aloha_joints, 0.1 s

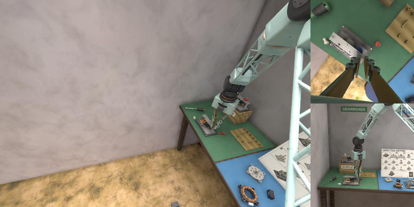R joints -15 43 104 0 33 30, 776 195 921, 0 0 -100, -27 -96 0, 14. Torso joints 158. Camera 53 255 1598, 66 41 -63, 53 -85 0
[-0.255, 0.753, 1.813, 0.004, 0.578, 0.521, 0.08, 0.158]

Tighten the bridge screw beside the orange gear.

[-0.259, 0.743, 1.791, 0.003, 0.611, 0.308, 0.08, 0.158]
